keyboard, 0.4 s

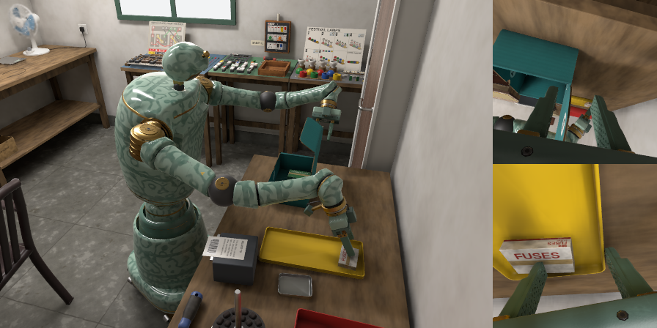R 307 765 764, 41 89 -21, 23 12 97, 70. L 305 669 1266, -23 66 -71, 96 3 -28, 40. Base. Camera 794, 0 53 85, 100 0 0

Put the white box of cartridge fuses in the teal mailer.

R> d7 r12 s9 x1
